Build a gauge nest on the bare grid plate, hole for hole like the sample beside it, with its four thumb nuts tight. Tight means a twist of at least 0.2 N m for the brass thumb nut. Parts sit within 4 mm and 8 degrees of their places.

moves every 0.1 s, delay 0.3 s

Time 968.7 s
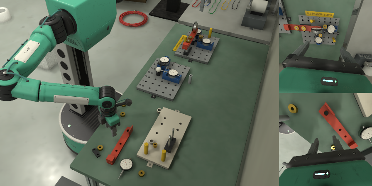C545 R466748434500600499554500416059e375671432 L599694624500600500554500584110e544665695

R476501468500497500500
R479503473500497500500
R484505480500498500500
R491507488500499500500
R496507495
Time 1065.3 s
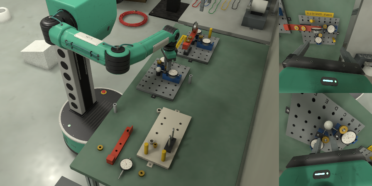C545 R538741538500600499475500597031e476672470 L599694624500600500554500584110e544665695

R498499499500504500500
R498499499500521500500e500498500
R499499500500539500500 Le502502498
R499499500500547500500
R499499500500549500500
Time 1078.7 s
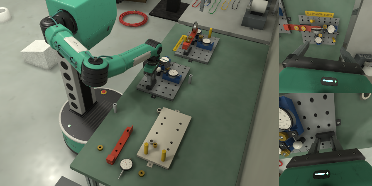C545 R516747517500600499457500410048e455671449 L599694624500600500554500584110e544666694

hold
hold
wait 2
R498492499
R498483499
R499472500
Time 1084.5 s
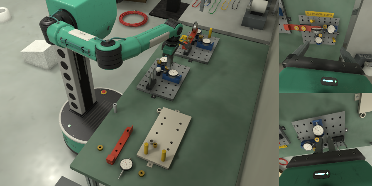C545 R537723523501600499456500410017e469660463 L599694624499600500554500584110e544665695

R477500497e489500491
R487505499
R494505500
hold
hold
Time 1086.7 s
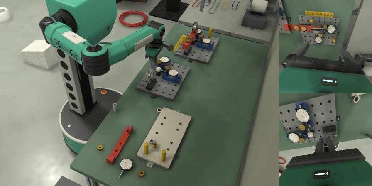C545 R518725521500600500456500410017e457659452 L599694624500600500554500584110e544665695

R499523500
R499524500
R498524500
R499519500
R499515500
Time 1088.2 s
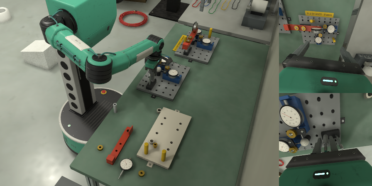C545 R518744522500600500456500410027e459670452 L599694624500600500554500584110e544665695

hold
R499491499
R499481499
R498469499
R496460498500499499513e494477498
R491457493e488476494
R485462486500498500500e481481489
R476478477500496501500e472490482
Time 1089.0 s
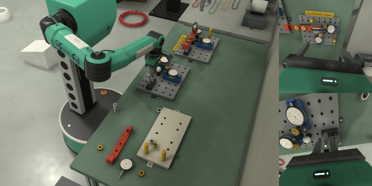C545 R518736521500600500456500410027e458666452 L599694624499600500554500584110e544665695

R468495469500495501500
R464506465500495500500
R462511463500494500500
R461513463500494500500
R462514463500495500500
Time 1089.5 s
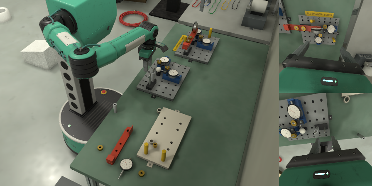C545 R508721512500600500461500408040e444657444 L599694624499600500554500584110e544665695

R462513464500495501500e449510485
R462513463500494501500e446508488
R463513464500494500500e446509492
R465513467500495500500e448509495
R471513472500496500500
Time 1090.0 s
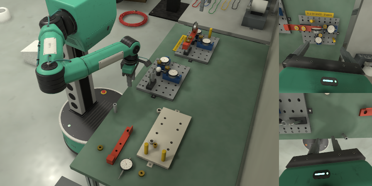C545 R487729492500600500471500404040e416664433 L599694624499600500554500584110e544665695

R478513478499497500500
R486512487499498501500
R493510494
R497506498
hold
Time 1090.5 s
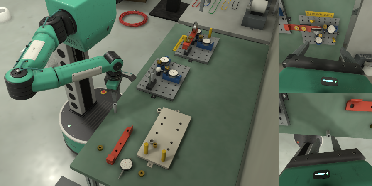C545 R470736475500600500480500402040e389669431 L598694624500600500554500584110e544666695

hold
hold
R500505501
R500512501
R499518500
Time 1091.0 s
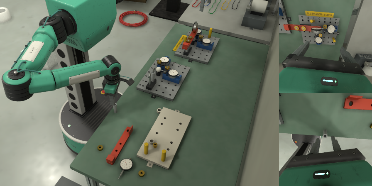C545 R469739474499600500481500402040e387670431 L599694624500600500554500584110e544666694

R499522500
R499521500
R499517500500499499500
R499512500
R499507501
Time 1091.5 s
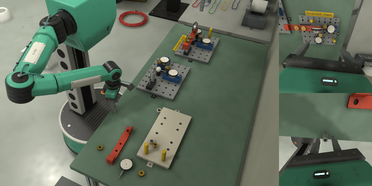C545 R469748474499600500481500402040e389673430 L599694624500600500554500584110e544666694

R499503500
hold
hold
R499499501500500500468
hold
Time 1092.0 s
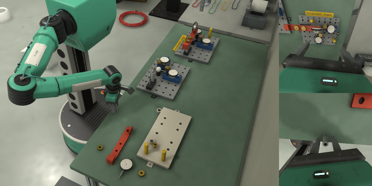C545 R469753474500600500482500402040e389675430 L599694624500600500554500584110e544666694

hold
hold
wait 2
R501491501
R503483503500499500500e505491500 Le501500499
R511477511500496500500e518489500
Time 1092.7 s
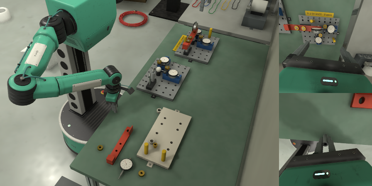C545 R469753474500600500482500402017e390675430 L599694624500600500554500584110e544666694

R521473520500493500500e533488500 Le501497498
R529472527500490500500e544489502
R533473531500488500500e551487505
R534476533500488500500e553486508
R535475533500488500500
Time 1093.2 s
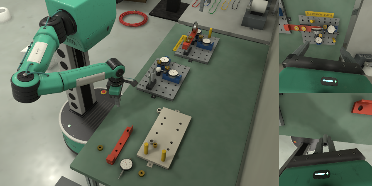C545 R474744478500600500488500401017e397671430 L598694624500600500554500584110e544665694

R535475532501487500500
R535475532501488499500
R534476531500488499500
R531478529500489499500
R527482526500490500500e535489519
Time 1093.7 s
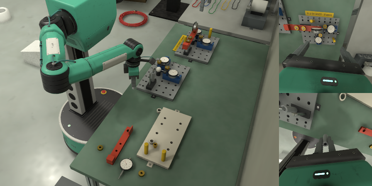C545 R494730496499600500511500401017e425663435 L599694624500600500554500584110e544665695

R522488521500492500500
R514496514500495499500
R507503507501497499500
R502504502
hold
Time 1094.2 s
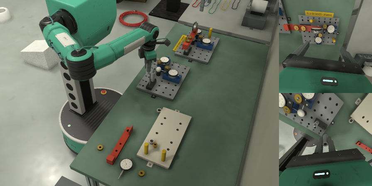C545 R511720511499600499530500405017e446658445 L599694624500600500554500584110e544665695

hold
hold
R498500500
R498502499
R498503499
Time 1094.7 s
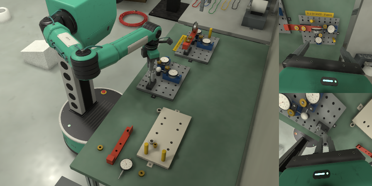C545 R514721513500600500533500406017e448659446 L599694624500600500554500584110e544665695

R498503499
R499504500
R499504500
R499504500
R498504500
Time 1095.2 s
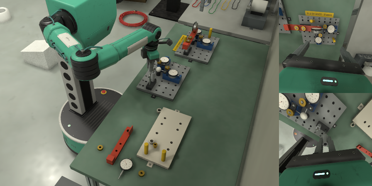C545 R513722513500600500533500406017e448659446 L599694624500600500554500584110e544665695

hold
hold
R499500500
hold
hold
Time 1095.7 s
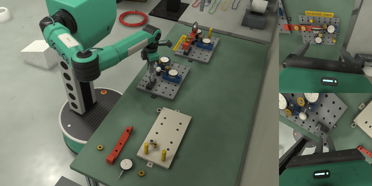C545 R513725513500600500533500406017e448661446 L599694624500600500554500584110e544665695

R498505500
R498513500
R499520500
R499523500
R499524500
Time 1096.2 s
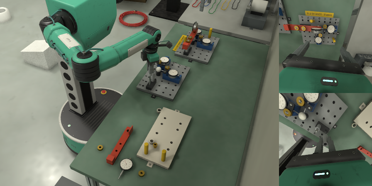C545 R513727513500600500533500406017e449661446 L599694624500600500554500584110e544665695

R498523500
R498520500
R499514500e503504502
R499509500e503502502
R499505500e503504502
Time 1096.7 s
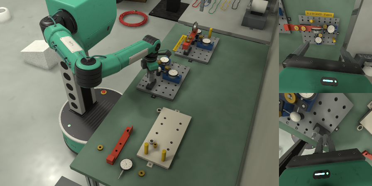C545 R513740513500600500533500406017e450668446 L599694624500600500554500584110e544665695

hold
hold
hold
hold
R498499500500500500510
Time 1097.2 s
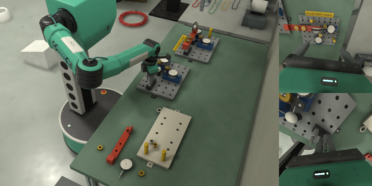C545 R513744513500600500533500406017e450670446 L599694624500600500554500584110e544664695

hold
hold
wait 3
R499492500
R499483500
R499471499
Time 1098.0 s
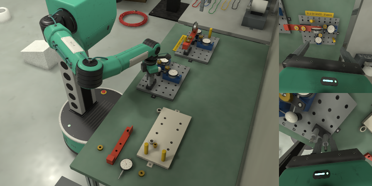C545 R513744513500600500533500406027e450670446 L599694624500600500554500584110e544664695

R498463497500500500511
R498461488
R497467478
R497480466
R497493455
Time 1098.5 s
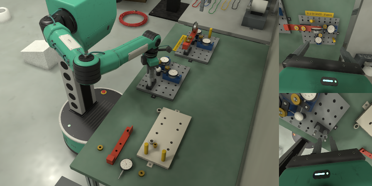C545 R513730512500600500533500406036e449664446 L599694624500600500554500584110e544664695

R496500450
R496502448e471503487
R496502448e473503489
R496502449e476504491
R496503449e478505492
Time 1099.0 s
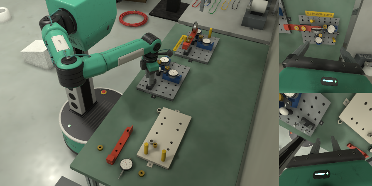C545 R512724489500600500533500406038e436662439 L599694624500600500554500584110e544664695

R496503449e482504494
R496502449
R496502448
R496502449
R496502449
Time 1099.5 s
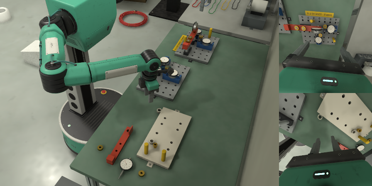C545 R510725461499600500533500406038e422663434 L599694624500600500554500584110e544665695

R496502449
R496502449
R496502451
R496503454
R497505462e505502501
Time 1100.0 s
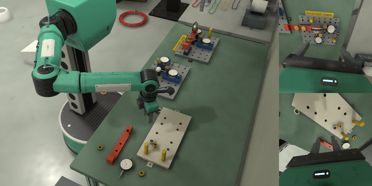C545 R508727432499600500533501406038e415666432 L599694624500600500554500584110e544665695

R498507471e507502501
R499507482e506503501 Le502501497
R498508491
hold
R499500500
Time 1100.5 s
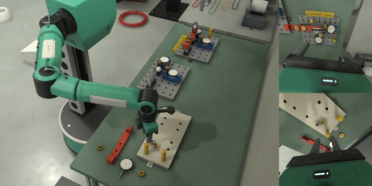C545 R506730411499600500533501406038e415668432 L599694624500600500554500584110e544664695

hold
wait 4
R500499501
hold
hold
hold
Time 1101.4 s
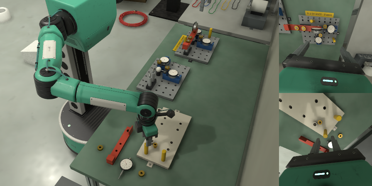C545 R506732410499600500533500406038e416669432 L599694624500600500554500584110e544665695

R498505501
R498512501
R498519500
R499522500
R499521500
